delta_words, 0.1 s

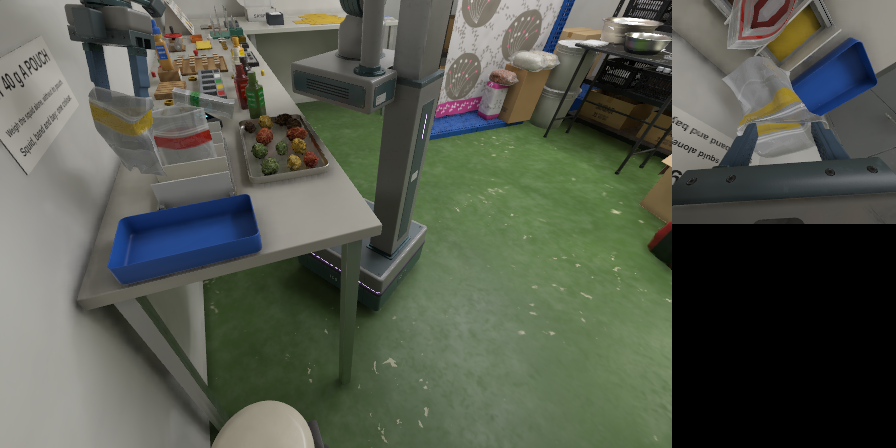R -350 176 516, -9 95 -30, 97 1 -26, 65. Base. Camera 1236, 0 66 75, 100 0 0

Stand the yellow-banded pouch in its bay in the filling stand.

R right 26 down 1 tipaway 1 ccw 9 open 3 B500500500
